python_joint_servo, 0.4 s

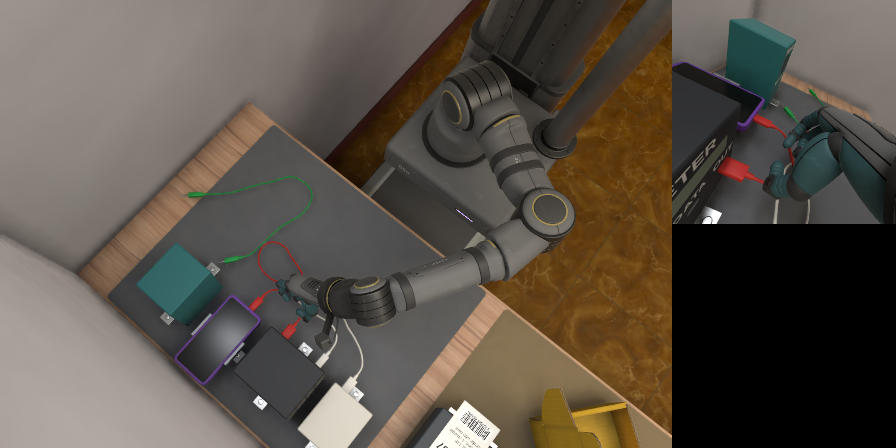R joints -66 83 -93 96 53 61 82, 552 -21 68, 38 -4 -92, -12 -99 -1, 11, tips 14 23 90, 14 56 91, 5 37 62. Torso joints 519. Base. Camera 649 143 1158, -24 -18 -96, -64 77 1
arm.servo_j([-1.144, 1.444, -1.617, 1.671, 0.927, 1.058, 1.425])
arm.gripper.move(0.011)
arm.move_thumb(0.014, 0.023, 0.090)
arm.move_index(0.014, 0.056, 0.091)
arm.move_middle(0.005, 0.037, 0.062)
torso.move(0.519)
base.move(0.000, 0.000, 0.000)

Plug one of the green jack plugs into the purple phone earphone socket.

arm.servo_j([-0.963, 1.525, -1.634, 1.652, 0.915, 1.093, 1.656])
arm.gripper.move(0.012)
arm.move_thumb(0.014, 0.022, 0.090)
arm.move_middle(0.005, 0.037, 0.063)
